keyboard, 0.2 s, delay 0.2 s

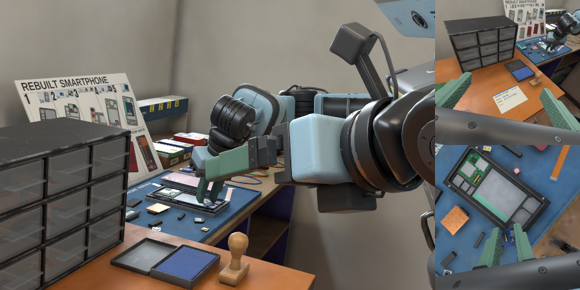R 15 367 1085, -16 94 31, 89 1 46, 21. L 64 131 475, -50 42 75, 85 12 50, 110. Base. Camera 419, 2 22 97, 99 -10 0

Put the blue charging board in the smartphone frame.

R> d4 w10 e13 x4
